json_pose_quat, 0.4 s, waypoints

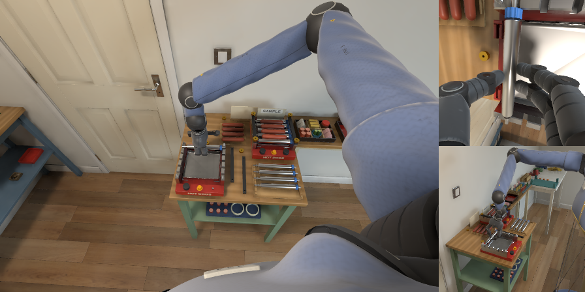R 734 -153 103, 25 -11 -96, -90 35 -27, 15, tips 0 -23 176, 15 15 178, -15 15 178. Base. Head -19 51. Camera 130 -31 866, 59 -20 -78, -33 -94 0
{"arm": {"position": [0.734, -0.153, 0.103], "rotation": [0.072, -0.558, 0.819, -0.116], "gripper": 0.015, "thumb": [0.000, -0.023, 0.176], "index": [0.015, 0.015, 0.178], "middle": [-0.015, 0.015, 0.178]}, "base": [0.000, 0.000, 0.000], "head": [-0.333, 0.887]}

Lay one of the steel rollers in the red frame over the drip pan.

{"arm": {"position": [0.733, -0.154, 0.085], "rotation": [0.072, -0.556, 0.820, -0.114], "gripper": 0.001, "thumb": [0.000, 0.000, 0.166], "index": [0.015, -0.002, 0.171], "middle": [-0.015, -0.003, 0.170]}}
